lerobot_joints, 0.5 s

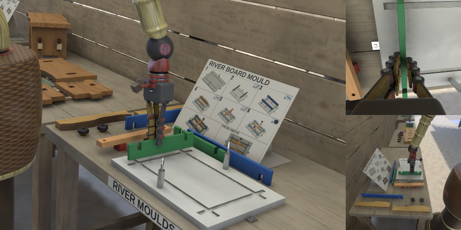R joints 36 24 51 84 -16 19 -17, 441 -328 928, -1 -11 -99, -6 -99 11, 11. Torso joints 418. Base. Camera -473 -1311 1464, 67 67 -32, 73 -67 10
{"j1.pos": 35.9, "j2.pos": 23.6, "j3.pos": 50.6, "j4.pos": 84.2, "j5.pos": -16.4, "j6.pos": 19.2, "j7.pos": -16.8, "grip.pos": 9, "t1.pos": 418.1, "forward.pos": 0.0, "left.pos": 0.0, "turn_left.pos": 0.0}

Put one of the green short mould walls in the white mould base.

{"j1.pos": 35.6, "j2.pos": 25.0, "j3.pos": 51.8, "j4.pos": 82.5, "j5.pos": -19.3, "j6.pos": 18.1, "j7.pos": -14.1, "grip.pos": 0, "t1.pos": 418.1, "forward.pos": 0.0, "left.pos": 0.1, "turn_left.pos": 0.0}
